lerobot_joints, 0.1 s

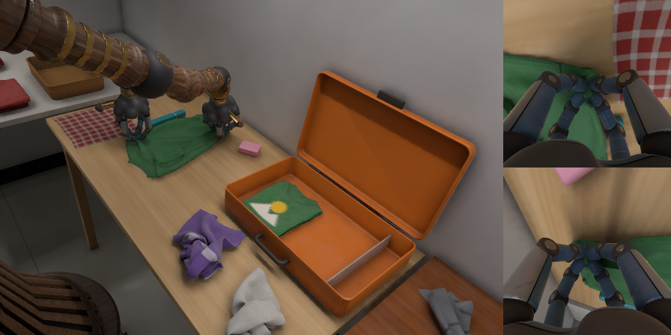R joints -7 53 -64 31 54 -47 -105, 851 117 36, 28 28 -92, -75 66 -3, 11, tips 0 -16 175, 12 0 173, -2 15 174, -13 -2 173. L joints 64 51 -114 97 47 -76 -6, 557 263 14, 0 -1 -100, -60 80 -1, 10, tips 0 16 174, 13 0 172, 0 -14 172, -13 1 173. Torso joints 501. Base. Camera 101 -931 850, 52 59 -61, 79 -61 8
{"right_j1.pos": -6.8, "right_j2.pos": 52.9, "right_j3.pos": -63.6, "right_j4.pos": 30.9, "right_j5.pos": 53.6, "right_j6.pos": -47.0, "right_j7.pos": -105.4, "right_grip.pos": 6, "right_thumb_x.pos": 0.0, "right_thumb_y.pos": -16.0, "right_thumb_z.pos": 175.0, "right_index_x.pos": 11.5, "right_index_y.pos": 0.3, "right_index_z.pos": 173.0, "right_middle_x.pos": -1.9, "right_middle_y.pos": 14.6, "right_middle_z.pos": 173.7, "right_ring_x.pos": -13.4, "right_ring_y.pos": -1.9, "right_ring_z.pos": 173.3, "left_j1.pos": 64.4, "left_j2.pos": 51.4, "left_j3.pos": -114.2, "left_j4.pos": 97.1, "left_j5.pos": 47.2, "left_j6.pos": -75.7, "left_j7.pos": -6.0, "left_grip.pos": 5, "left_thumb_x.pos": 0.0, "left_thumb_y.pos": 16.2, "left_thumb_z.pos": 174.1, "left_index_x.pos": 13.5, "left_index_y.pos": 0.3, "left_index_z.pos": 172.4, "left_middle_x.pos": 0.5, "left_middle_y.pos": -13.7, "left_middle_z.pos": 172.2, "left_ring_x.pos": -13.0, "left_ring_y.pos": 1.2, "left_ring_z.pos": 173.1, "t1.pos": 500.7, "forward.pos": 0.0, "left.pos": 0.0, "turn_left.pos": 0.0}

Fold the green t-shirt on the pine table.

{"right_j1.pos": -6.9, "right_j2.pos": 52.9, "right_j3.pos": -63.6, "right_j4.pos": 30.8, "right_j5.pos": 53.6, "right_j6.pos": -47.0, "right_j7.pos": -105.5, "right_grip.pos": 0, "right_thumb_x.pos": 0.0, "right_thumb_y.pos": -1.4, "right_thumb_z.pos": 165.7, "right_index_x.pos": -7.3, "right_index_y.pos": 0.0, "right_index_z.pos": 159.6, "right_middle_x.pos": 0.0, "right_middle_y.pos": -6.4, "right_middle_z.pos": 160.3, "right_ring_x.pos": 7.1, "right_ring_y.pos": -0.1, "right_ring_z.pos": 159.5, "left_j1.pos": 64.3, "left_j2.pos": 51.2, "left_j3.pos": -114.3, "left_j4.pos": 96.7, "left_j5.pos": 47.0, "left_j6.pos": -75.4, "left_j7.pos": -6.1, "left_grip.pos": 0, "left_thumb_x.pos": 0.0, "left_thumb_y.pos": 3.5, "left_thumb_z.pos": 166.5, "left_index_x.pos": -4.8, "left_index_y.pos": 0.4, "left_index_z.pos": 160.8, "left_middle_x.pos": 0.4, "left_middle_y.pos": 4.6, "left_middle_z.pos": 160.5, "left_ring_x.pos": 8.1, "left_ring_y.pos": 0.2, "left_ring_z.pos": 159.1, "t1.pos": 500.5, "forward.pos": -0.2, "left.pos": 0.0, "turn_left.pos": 0.0}
